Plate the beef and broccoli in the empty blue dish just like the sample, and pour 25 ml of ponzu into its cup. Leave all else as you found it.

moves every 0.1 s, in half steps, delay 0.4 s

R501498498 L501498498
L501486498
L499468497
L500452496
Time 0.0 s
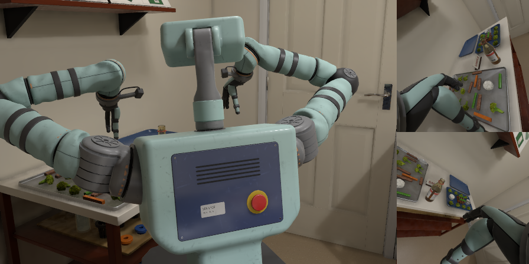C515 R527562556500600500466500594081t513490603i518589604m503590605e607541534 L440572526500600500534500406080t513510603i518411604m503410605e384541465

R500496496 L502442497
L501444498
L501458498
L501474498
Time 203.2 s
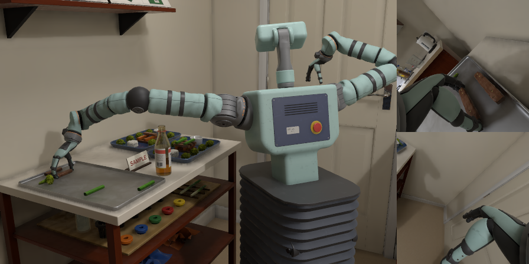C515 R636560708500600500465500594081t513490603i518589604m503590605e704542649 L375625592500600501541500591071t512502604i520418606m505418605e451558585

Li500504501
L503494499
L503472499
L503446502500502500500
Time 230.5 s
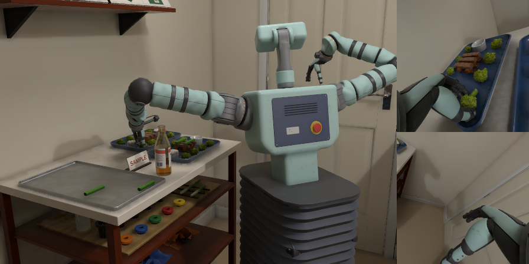C515 R636560708500600500465500594081t513490603i518589604m503590605e704542649 L437623668518598510547500412029t513483605i520441606m505441606e454550577

hold
hold
hold
Lt500502500i500498500m500497500
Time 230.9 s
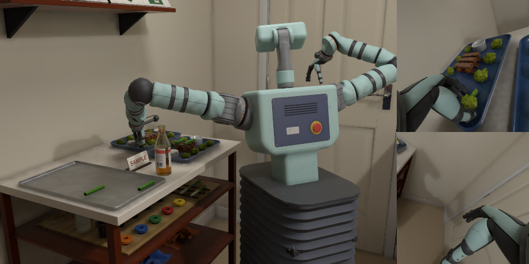C515 R636560708500600500465500594081t513490603i518589604m503590605e704542649 L437623668518598510547500412034t513485605i520438606m505439606e454550577

Lt500501500m500498500
L502498497
Lt500499500
hold
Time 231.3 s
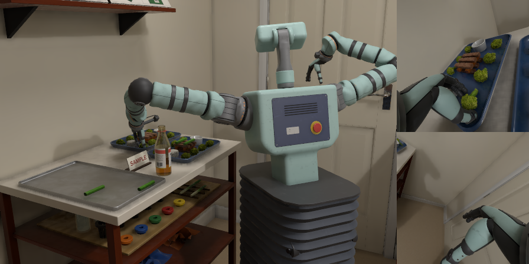C515 R636560708500600500465500594081t513490603i518589604m503590605e704542649 L437623668518598510547500412039t513487605i520435606m505436606e454550577

Li500501500
hold
L503492499
L503468499
L501438498
L502412497
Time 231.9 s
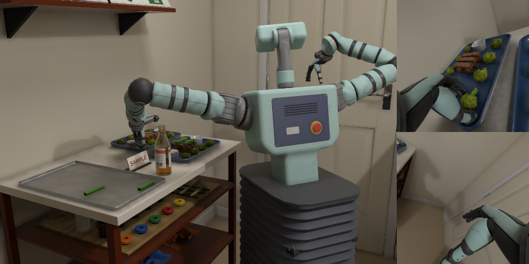C515 R636560708500600500465500594081t513490603i518589604m503590605e704542649 L437623668518598510547500412040t513487605i520434606m506434606e454550577

L502398497
L502412497
L501440498
L500468500
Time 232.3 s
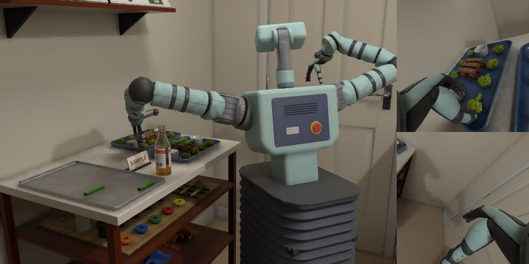C515 R636560708500600500465500594081t513490603i518589604m503590605e704542649 L437614668518598510547500412040t513487605i520435606m506434606e455549575

hold
hold
hold
hold
